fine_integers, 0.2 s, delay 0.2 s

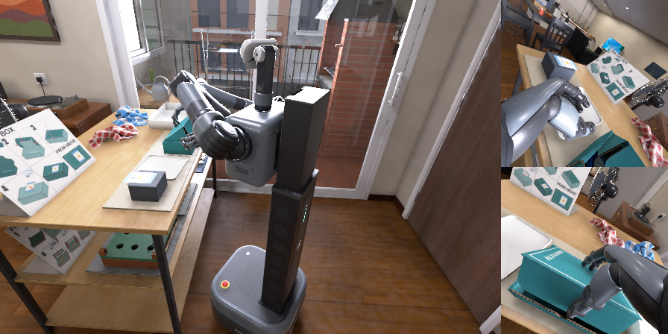R 609 -177 134, -14 13 -98, 88 46 -7, 82, tips 17 -4 124, 28 94 126, 6 96 125, -17 93 121. L 476 -39 136, 94 7 -33, 12 -98 12, 30, tips 17 -24 124, 26 -70 125, 6 -70 125, -15 -70 121. Base. Camera -350 801 679, 41 -75 -52, -87 -50 4
60937,-17663,13422,-15346,-25172,-585,8248,1690,-426,12404,2783,9365,12566,560,9580,12501,-1669,9258,12059,47569,-3920,13561,25208,2650,18025,3002,1703,-2365,12375,2566,-7050,12502,560,-6984,12466,-1467,-7035,12105,0,0,0

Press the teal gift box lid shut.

60886,-17769,10900,-15546,-26030,-3104,6682,1691,298,12538,2785,9420,12604,560,9583,12496,-1660,9154,12150,47659,-3927,13517,25217,2649,18015,3057,1691,-2371,12378,2536,-7007,12501,560,-6991,12462,-1460,-7000,12142,1,-1,2
